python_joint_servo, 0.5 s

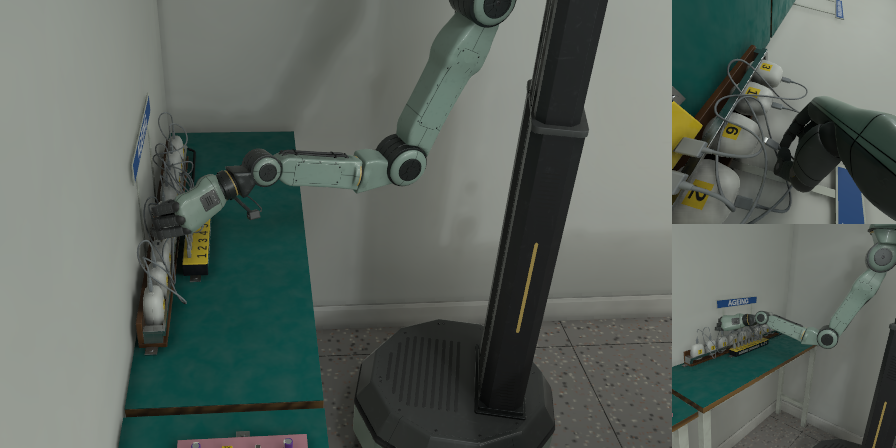R joints -32 18 86 12 -30 -83, 713 393 145, 92 0 -40, 4 99 10, 0, tips 22 46 129, 25 62 131, 8 53 77, -14 52 68. Torso joints 655. Base. Camera 147 1732 1114, 11 -82 -56, -99 -15 4
arm.servo_j([-0.562, 0.316, 1.503, 0.211, -0.520, -1.451])
arm.gripper.move(0.000)
arm.move_thumb(0.022, 0.046, 0.129)
arm.move_index(0.025, 0.062, 0.131)
arm.move_middle(0.008, 0.053, 0.077)
arm.move_ring(-0.014, 0.052, 0.068)
torso.move(0.655)
base.move(0.000, 0.000, 0.000)

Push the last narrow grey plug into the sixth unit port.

arm.servo_j([-0.534, 0.294, 1.473, 0.488, -0.432, -1.819])
arm.move_thumb(0.023, 0.050, 0.127)
arm.move_index(0.026, 0.058, 0.129)
